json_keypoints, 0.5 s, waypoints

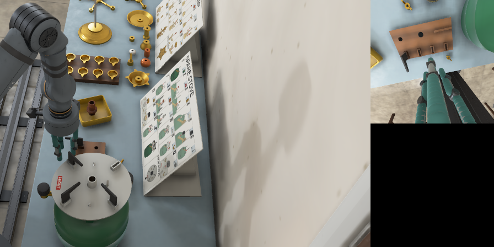R 400 160 104, 2 2 -100, 51 -86 -1, 36. Camera 568 -783 1391, 13 64 -76, 99 -3 15
{"arm": {"points": [398.5, 158.6, 223.5, 385.9, 184.5, 103.7, 414.8, 136.3, 103.4]}}

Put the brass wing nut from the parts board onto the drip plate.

{"arm": {"points": [382.5, 89.3, 173.6, 367.5, 113.5, 53.7, 399.2, 67.2, 53.5]}}
